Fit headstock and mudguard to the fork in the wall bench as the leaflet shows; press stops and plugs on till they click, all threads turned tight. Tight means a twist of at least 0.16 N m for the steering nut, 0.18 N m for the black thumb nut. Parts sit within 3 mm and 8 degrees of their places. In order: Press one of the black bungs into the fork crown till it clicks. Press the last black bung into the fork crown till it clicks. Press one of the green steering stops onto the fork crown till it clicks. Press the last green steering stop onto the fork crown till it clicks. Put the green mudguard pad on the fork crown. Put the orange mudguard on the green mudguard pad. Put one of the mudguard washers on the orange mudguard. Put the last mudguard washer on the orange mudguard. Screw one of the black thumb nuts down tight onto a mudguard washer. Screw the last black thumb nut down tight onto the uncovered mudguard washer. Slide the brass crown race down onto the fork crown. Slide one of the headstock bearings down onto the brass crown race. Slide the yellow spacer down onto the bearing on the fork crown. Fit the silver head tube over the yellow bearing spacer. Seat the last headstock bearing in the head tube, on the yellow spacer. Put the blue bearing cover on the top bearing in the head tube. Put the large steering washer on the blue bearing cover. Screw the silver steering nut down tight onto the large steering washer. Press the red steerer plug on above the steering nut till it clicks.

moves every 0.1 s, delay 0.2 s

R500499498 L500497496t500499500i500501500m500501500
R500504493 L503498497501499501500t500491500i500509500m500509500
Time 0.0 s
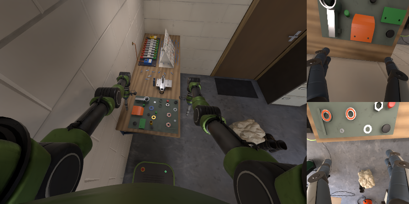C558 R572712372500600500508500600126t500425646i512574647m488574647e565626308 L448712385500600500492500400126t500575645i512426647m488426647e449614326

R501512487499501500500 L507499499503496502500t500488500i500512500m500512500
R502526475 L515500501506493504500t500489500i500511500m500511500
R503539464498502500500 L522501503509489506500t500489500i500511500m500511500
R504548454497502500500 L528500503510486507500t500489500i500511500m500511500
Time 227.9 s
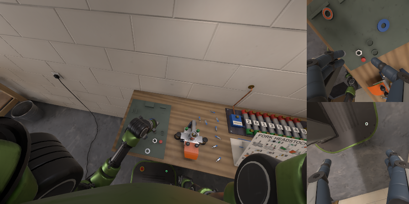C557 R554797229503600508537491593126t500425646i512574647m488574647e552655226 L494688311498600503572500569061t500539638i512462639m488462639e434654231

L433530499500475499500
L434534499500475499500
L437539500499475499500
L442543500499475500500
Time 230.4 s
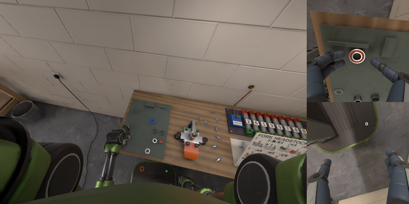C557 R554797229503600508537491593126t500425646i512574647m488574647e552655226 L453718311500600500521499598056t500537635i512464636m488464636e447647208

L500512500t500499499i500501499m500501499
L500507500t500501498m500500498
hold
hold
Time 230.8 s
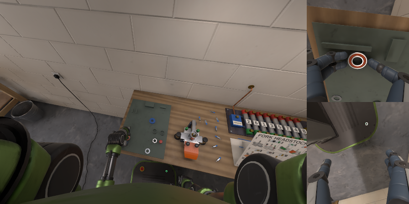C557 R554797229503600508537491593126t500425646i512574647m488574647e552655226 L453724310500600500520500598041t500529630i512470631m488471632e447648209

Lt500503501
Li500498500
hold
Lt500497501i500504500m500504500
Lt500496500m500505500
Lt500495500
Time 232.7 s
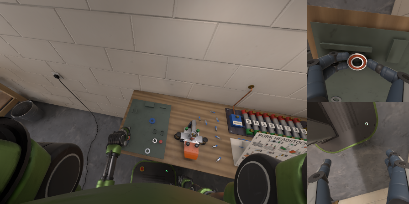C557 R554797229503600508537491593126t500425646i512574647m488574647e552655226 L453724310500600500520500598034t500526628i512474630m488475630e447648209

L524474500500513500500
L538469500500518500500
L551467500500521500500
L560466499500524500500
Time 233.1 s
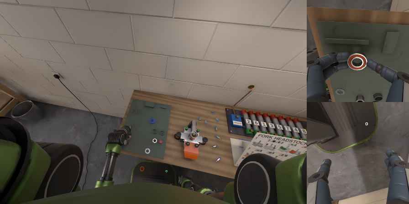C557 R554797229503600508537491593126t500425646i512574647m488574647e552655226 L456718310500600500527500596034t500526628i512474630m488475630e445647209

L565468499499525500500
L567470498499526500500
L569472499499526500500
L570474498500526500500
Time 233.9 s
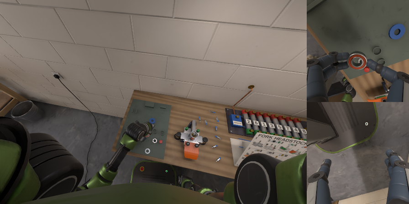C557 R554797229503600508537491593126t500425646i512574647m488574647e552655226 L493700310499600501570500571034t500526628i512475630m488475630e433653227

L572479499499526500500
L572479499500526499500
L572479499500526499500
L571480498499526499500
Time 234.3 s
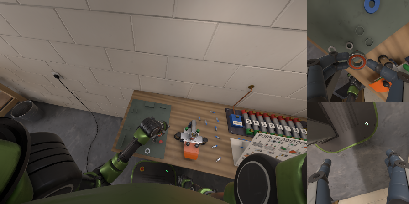C557 R554797229503600508537491593126t500425646i512574647m488574647e552655226 L515693310499600500587501549034t500526628i512475630m488475630e440656242

L571481498499525500500
L571483498499525500500
L572484498500526499500
L573486498500526499500
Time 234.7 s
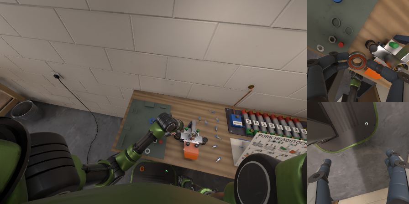C557 R553797228503600508537491593126t500425646i512574647m488574647e551655226 L537688310499600500597501524034t500526628i512475630m488475630e455656254

L571488498500525499500
L562494499500522499500
L550500499500519499500
L532506499
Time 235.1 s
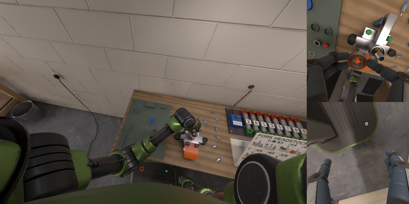C557 R553797228503600508537491593126t500425646i512574647m488574647e551655226 L559684309499600500600501497034t500526628i512475630m488475630e472652265

L517510499500507499500
L505509499
L500507499
hold
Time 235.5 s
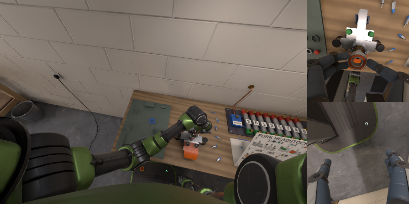C557 R553797228503600508537491593126t500425646i512574647m488574647e551655226 L571684309499600500598501481034t500526629i512475630m488475630e482648269

hold
hold
hold
hold
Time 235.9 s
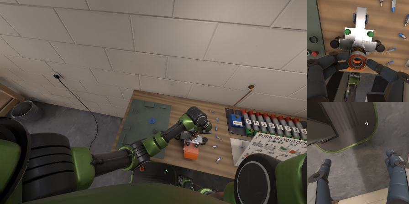C557 R553797228503600508537491593126t500425646i512574647m488574647e551655226 L572687309499600500598501480034t500526629i512475630m488475630e482648269

hold
hold
L498498498
hold
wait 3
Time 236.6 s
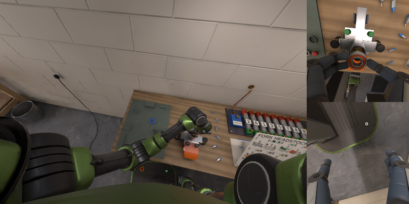C557 R553797228503600508537491593126t500425646i512574647m488574647e551655226 L572686309500600501598500480034t500526629i512475630m488475630e482648269

L499501499499500500500
L499504499
L499506499
L499508499
L499508499
L499507499
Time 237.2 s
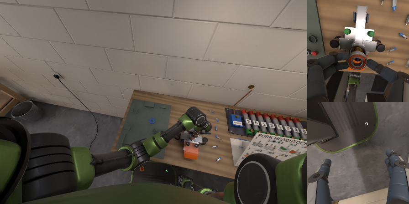C557 R553797228503600508537491593126t500425646i512574647m488574647e551655226 L572687309500600500598500480034t500526629i512475630m488475630e482648269

hold
hold
hold
Lt500495499i500505499m500505498
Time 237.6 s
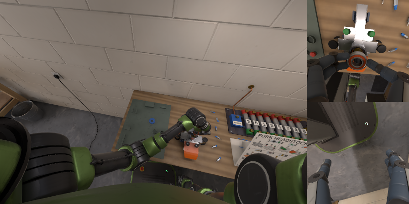C557 R553797228503600508537491593126t500425646i512574647m488574647e551655226 L572689309500600500598500480034t500526628i512475630m488475630e482648269

L499501499t500498500i500502500m500502500
L499499499t500501500i500499500m500499500
L499496499t500502500i500498500m500498500
L498491499t500503500i500496500m500496500
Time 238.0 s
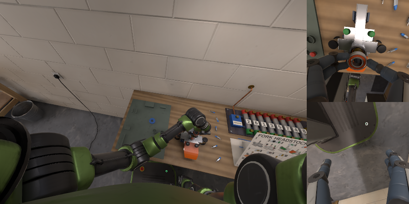C557 R553797229503600508537491593126t500425646i512574647m488574647e551655226 L572689309500600500598500480035t500526629i512474630m488474630e482648269

L497487499t500503500i500496500m500496500
Lt500503500
L497492500
Lm500499500
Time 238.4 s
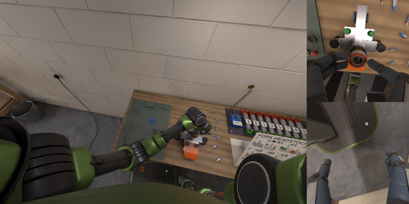C557 R553797228503600508537491593126t500425646i512574647m488574647e551655226 L571688309500600500598500480041t500529629i512471631m488471631e481648269

Lt500501500
L499499499
hold
Lt500496501i500504500m500504500
Lt500489501i500512500m500512500
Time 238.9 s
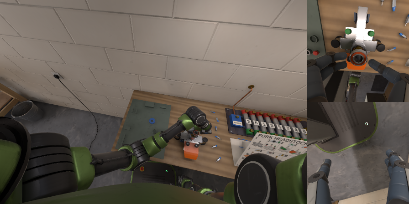C557 R553797228503600508537491593126t500425646i512574647m488574647e551655226 L571686309500600500598500480045t500531629i512469631m488470631e482648269

Lt500488500i500512500m500512500
Lt500499500i500501500m500501500
Lt500496498i500503499m500503499
Lt500499500i500501500m500501500
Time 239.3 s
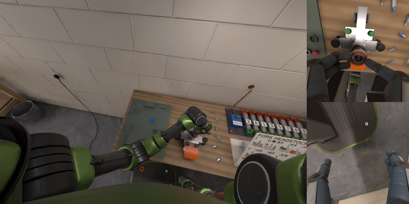C557 R553797228503600508537491593126t500425646i512574647m488574647e551655226 L571686309500600500598500480026t500522630i512479631m488479631e482648269

Lt500494498i500505499m500505499
Lt500493497i500506498m500506498
Lt500498500i500503500m500503500
Lt500499500i500501500m500501500
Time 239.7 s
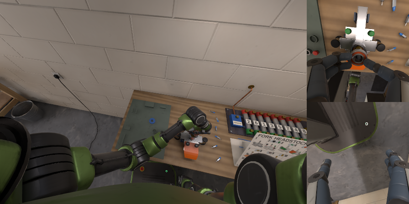C557 R553797228503600508537491593126t500425646i512574647m488574647e551655226 L571686309500600500598500480022t500520628i512481630m488481630e482648269

L499500499t500503502i500499501m500499501
L499504499t500501502
L499508499i500500501
L499516499t500500501
L498523499
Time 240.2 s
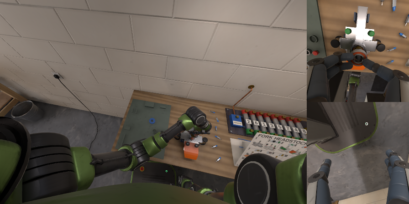C557 R553797228503600508537491593126t500425646i512574647m488574647e551655226 L571686309500600500598500480019t500518629i512483630m488483630e482648269

L498529499m500500501
L497535499t500501501
L497536500i500499502
L497534500t500500501i500500501m500500501
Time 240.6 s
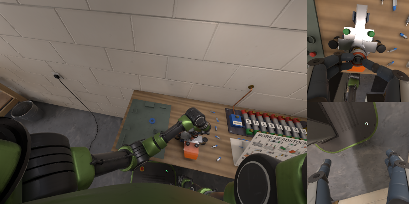C557 R554797229503600508537491593126t500425646i512574647m488574647e552656227 L572690310501600500598499480018t500517628i512483629m488482629e482648270

L497529500t500498500i500501500m500502500
L496526500t500496499i500503499m500503499
L495526500t500496500i500504500m500504500
L495524500
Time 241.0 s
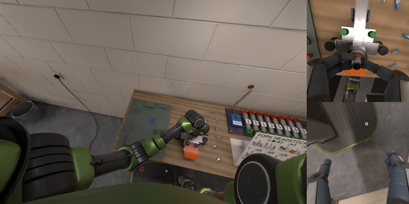C557 R554797229503600508537491593126t500425646i512574647m488574647e552656228 L573695310501600501598499480015t500515625i512484627m488483628e481649270

L494515500i500504502
L494508500
L495506500
L495506500
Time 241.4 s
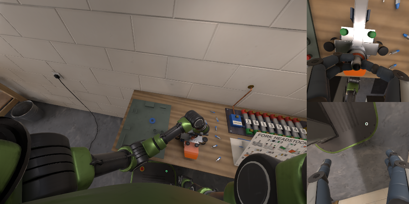C557 R554797229504600509537491593126t500425646i512574647m488574647e552656228 L573695310501600501598499480013t500515624i512483626m488485627e482649270

hold
hold
hold
L497508500t500498501i500502501m500499500
L498509500t500499501i500501501
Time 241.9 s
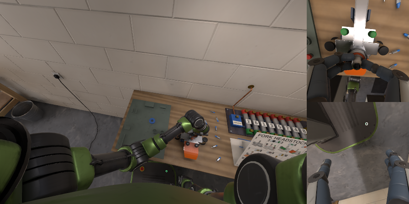C557 R553797229503600508537491593126t500425646i512574647m488574647e551656227 L572695309500600500598500480013t500515626i512484628m488486629e481649269

L498510501t500500502m500498501
L497510502i500501502
L496510503
L494510503
L493510502
L493510501
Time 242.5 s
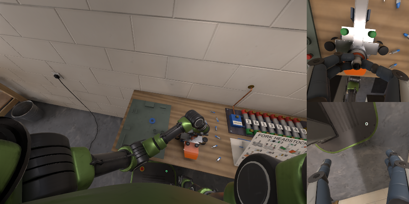C557 R554797229503600508537491593126t500425646i512574647m488574647e552656227 L573695309501600500598500480013t500515626i512484628m488485629e481648269

L493510499
L494510498
L496510498
L497510498
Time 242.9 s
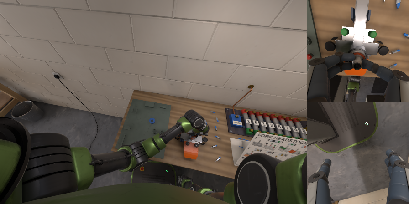C557 R553797229503600508537491593126t500425646i512574647m488574647e551656227 L572695310501600501598499480014t500516626i512485628m488485629e480649269

L498510499
L499511500
L497515500
L496520500
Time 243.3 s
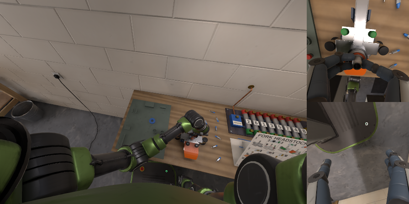C557 R554797229503600508537491593126t500425646i512574647m488574647e551655227 L572695309501600501598499480014t500515626i512485628m488484629e481649269

L495523501
L495526501
L495526501t500499502i500502502m500501501
L495525501t500497501i500504501m500502500
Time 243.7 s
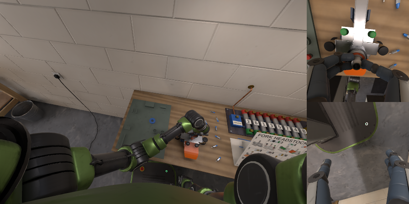C557 R554797229504600508537491593126t500425646i512574647m488574647e552656227 L573695310501600501598499480014t500515625i512484627m488484629e482649270

L495516500m500503500
L495508500
L494506500
hold
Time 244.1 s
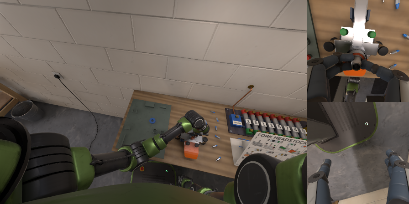C557 R554797230504600509537491593126t500425646i512574647m488574647e552656228 L573695310502600502598499480013t500514624i512483626m488485628e482649270

hold
L495507500
Lt500498501i500503501m500500501
Li500502501m500499501
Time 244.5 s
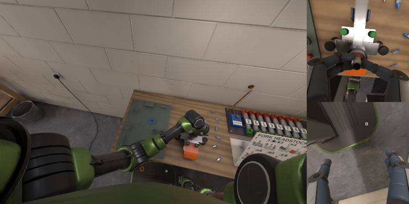C557 R553797229503600508537491593126t500425646i512574647m488574647e551655226 L572695309500600501598500480013t500515626i512484628m488486628e480649269

Lt500500502i500500502m500498501
L497509500m500498501
L498510500t500501503i500499502m500497501
L498510501
L497510502t500502503
L496510503i500499502
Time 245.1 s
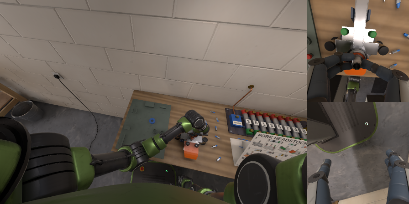C557 R553797229503600508537491593126t500425646i512574647m488574647e551655227 L572695309501600500598500480014t500515626i512484628m488484630e481649269

L494510503
L493510502
L493510501
L493510499
L494510498t500501502
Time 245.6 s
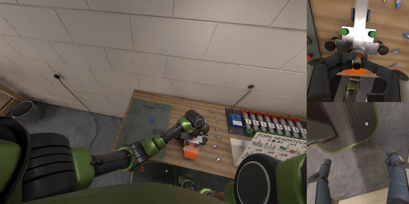C557 R553797229503600508537491593126t500425646i512574647m488574647e551656227 L572695310501600500598499480014t500515626i512485628m488484630e481649270

L496510498i500499501
L497510498t500500502
L498510499m500501500
L499511500t500499502i500500502
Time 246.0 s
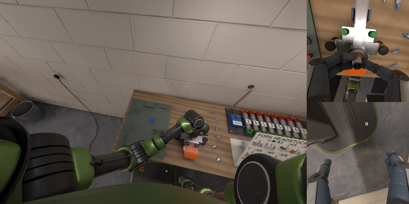C557 R553797229503600508537491593126t500425646i512574647m488574647e551655227 L572695309501600501598499480015t500516626i512485628m488483630e480649269

L497516500t500499501i500501501
L496521501
L495525501t500501502i500501502
L495527501
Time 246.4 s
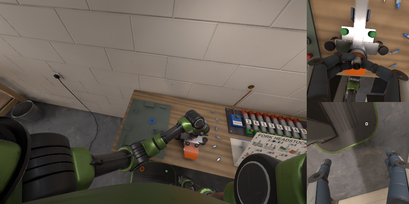C557 R554797229503600508537491593126t500425646i512574647m488574647e551655227 L573695309501600500598499480014t500515626i512484628m488484630e481649269

L495527501t500499502i500503502m500501501
L495526501t500497501i500504501m500502500
L495517501
L494508501i500505502m500502501
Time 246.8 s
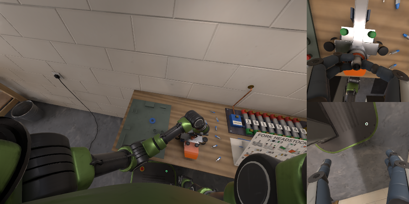C557 R554797230504600509537491593126t500425646i512574647m488574647e552656228 L573695310502600502598499480014t500514624i512483626m488485628e482649270

L494506501
hold
L495506500
hold
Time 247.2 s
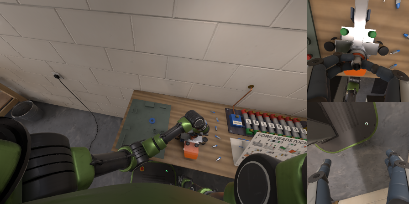C557 R553797229503600508537491593126t500425646i512574647m488574647e551656227 L572695309501600501598500480013t500515625i512484627m488486628e481649269

Lt500498501i500502501m500499500
hold
L496508500t500500502i500500502m500498501
L497509500m500498501
L499510500t500501502m500498501
L498510501i500499502
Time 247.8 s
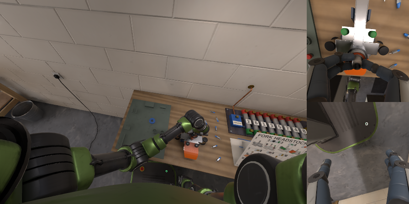C557 R553797229503600508537491593126t500425646i512574647m488574647e551655226 L572695309500600500598500480013t500515626i512485628m488485629e481649269

L498510503
L496510503t500502503
L495510503i500500502
L493510502t500501503
